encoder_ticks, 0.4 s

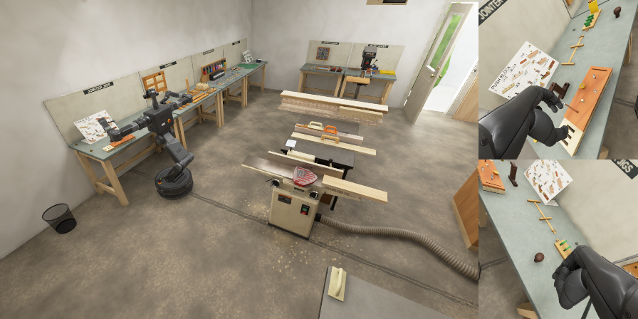R joints 80 104 -70 116 107 -62 -17, 339 -434 1064, 0 1 -100, 88 47 0, 0, tips 21 44 80, 17 48 125, 6 44 75, -10 40 67, -22 38 60. L joints 99 91 -86 111 105 -65 -19, 388 390 1067, 0 0 -100, -80 61 0, 35, tips 15 -22 124, 24 -72 125, 6 -72 125, -10 -40 66, -22 -39 59. Torso joints 321. Base. Camera -1913 1684 2289, 36 -72 -59, -90 -44 -1
2961,3230,1254,3373,3266,1345,1857,0,21,44,80,17,48,125,6,44,75,-10,40,67,-22,38,60,3174,3089,1064,3314,3244,1307,1836,35,15,-22,124,24,-72,125,6,-72,125,-10,-40,66,-22,-39,59,321,0,0,2048

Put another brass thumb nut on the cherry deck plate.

2962,3232,1256,3377,3265,1344,1860,0,21,44,80,18,49,125,6,44,75,-10,40,67,-22,38,60,3173,3092,1064,3314,3246,1307,1833,35,15,-22,124,24,-72,125,6,-72,125,-10,-40,66,-21,-39,59,321,0,0,2048
